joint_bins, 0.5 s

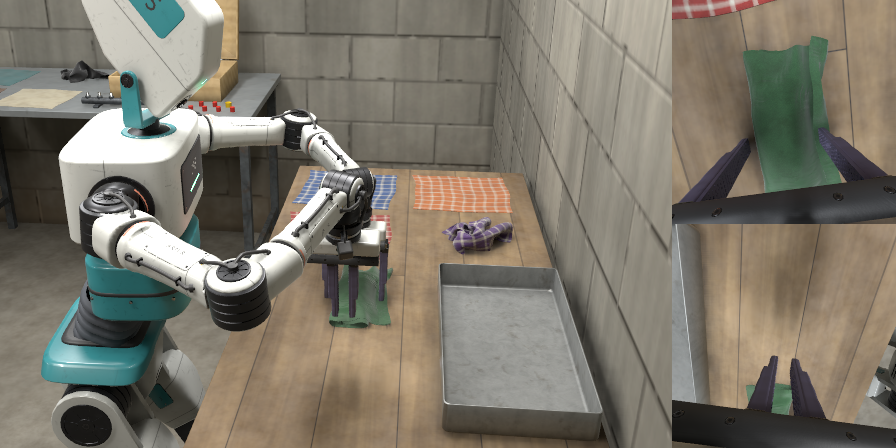R joints 85 44 -76 109 94 -92 -20, 436 -143 122, 2 17 -98, -100 10 0, 20. L joints 84 30 -93 97 84 -85 -28, 460 109 16, 0 0 -100, 100 -10 0, 108. Torso joints 330. Base. Camera 432 -1441 876, -1 91 -41, 100 1 0

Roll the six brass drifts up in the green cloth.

128 128 128 128 128 128 128 40 128 128 128 128 128 128 128 198 128 128 128 128
